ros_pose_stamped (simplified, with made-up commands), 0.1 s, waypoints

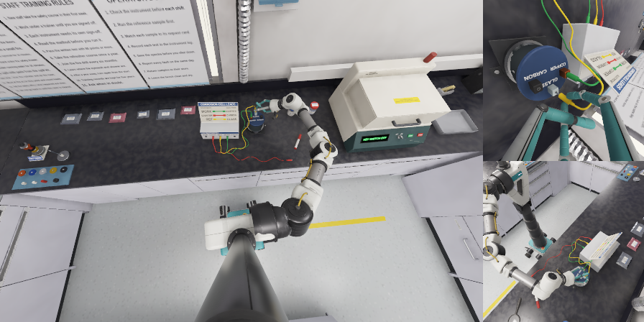R 763 -238 162, 42 61 -68, 49 47 73, 40, tips 0 54 155, 10 8 199, -10 8 198. Base. Camera 35 -19 1110, 35 -5 -93, -16 -99 0
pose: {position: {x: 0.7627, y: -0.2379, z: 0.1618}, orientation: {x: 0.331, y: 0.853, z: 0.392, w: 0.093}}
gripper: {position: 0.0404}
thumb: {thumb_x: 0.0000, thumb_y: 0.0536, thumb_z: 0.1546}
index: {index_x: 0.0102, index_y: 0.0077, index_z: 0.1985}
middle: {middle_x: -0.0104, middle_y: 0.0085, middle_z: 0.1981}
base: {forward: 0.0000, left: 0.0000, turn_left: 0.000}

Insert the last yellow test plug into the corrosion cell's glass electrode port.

pose: {position: {x: 0.7626, y: -0.2383, z: 0.1601}, orientation: {x: 0.328, y: 0.853, z: 0.393, w: 0.098}}
gripper: {position: 0.0261}
thumb: {thumb_x: 0.0000, thumb_y: 0.0537, thumb_z: 0.1545}
index: {index_x: 0.0013, index_y: 0.0064, index_z: 0.1959}
middle: {middle_x: -0.0009, middle_y: 0.0064, middle_z: 0.1958}
